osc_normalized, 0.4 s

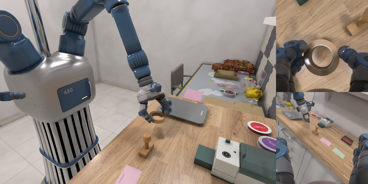R 309 -318 219, 81 58 -7, 57 -76 30, 115, tips 0 -72 116, 15 70 117, -15 70 117. L 621 24 87, 52 -20 -83, -49 -87 -9, 53, tips 0 38 116, 15 -33 117, -16 -42 118. Camera 808 -429 412, -46 77 -43, 86 52 0

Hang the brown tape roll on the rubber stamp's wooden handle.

[0.000, 0.000, 0.000, 0.000, 0.000, 0.000, -1.00, 0.000, 0.000, 0.000, 0.000, 0.000, 0.000, 0.000, 0.000, 0.000, 0.059, -0.450, 0.171, 0.002, -0.002, -0.150, 0.33, 0.000, 0.000, 0.000, 0.000, 0.000, 0.000, 0.000, 0.000, 0.000]
